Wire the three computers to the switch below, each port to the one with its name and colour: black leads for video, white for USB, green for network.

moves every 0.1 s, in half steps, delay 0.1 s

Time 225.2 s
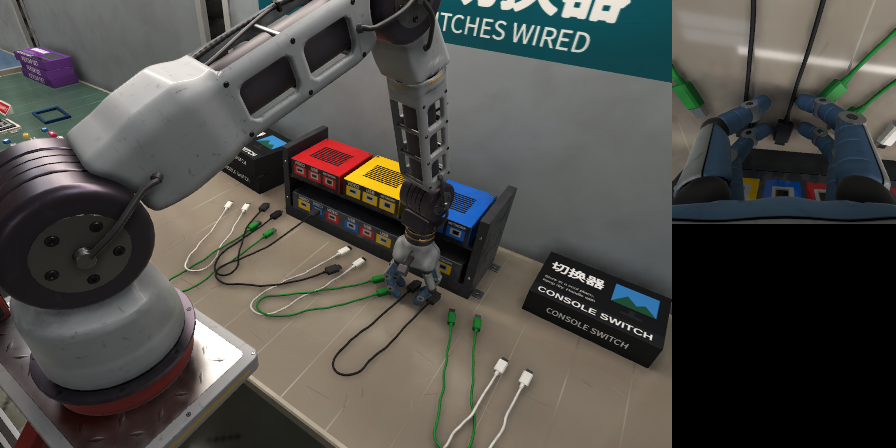C536 R542664418500600500412500548028t519478647i518522646m482525646r482476646e512515395

R500506500500500500500t500503500i500497500m500497500r500503500
Rt500505500i500495500m500495500r500505500
Rt500505500
Rt500505500i500495500m500495500r500505500
Rt500505500i500495500m500495500r500505500
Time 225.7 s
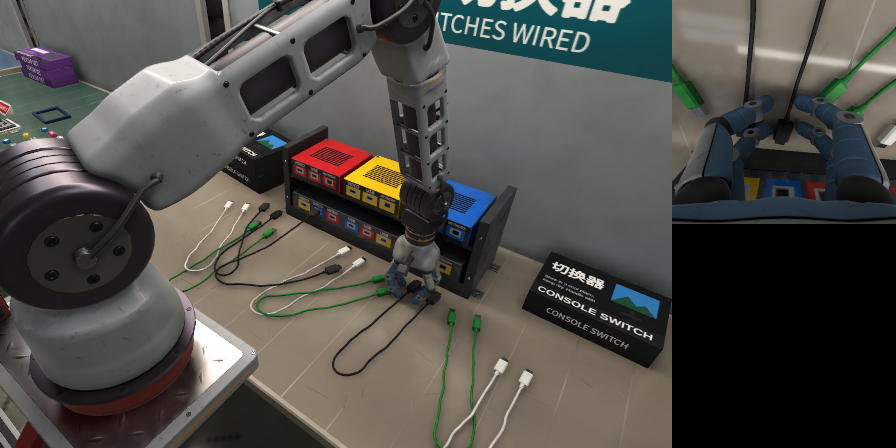C536 R542664418500600500412500548020t519483647i518519646m482522647r482479647e512515395

Rt500505500i500495500m500495500r500505500
Rt500505500i500495500m500495500r500505500
R498504499t500505500i500495500m500495500r500505500
Rt500505500i500495500m500499500r500501500
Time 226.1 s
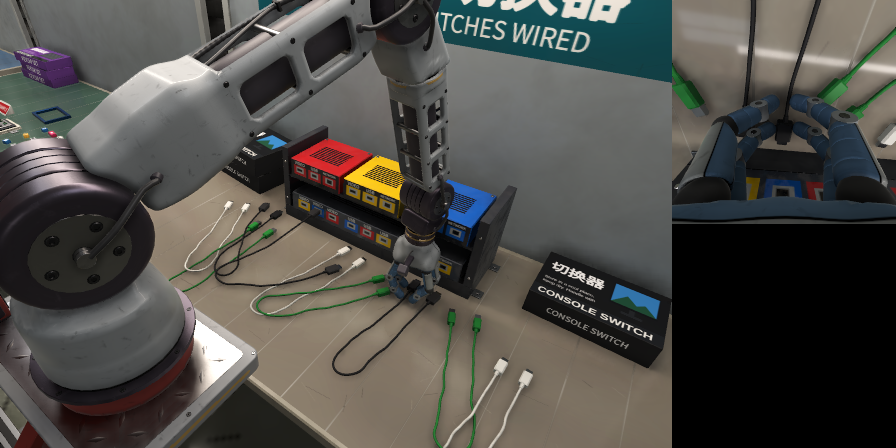C536 R542664418500600500412500548009t519489647i518514647m482518647r482482647e512515395

Rt500505500i500495500
R498506499t500505500i500495500
Rt500505500i500494500
Rt500506500
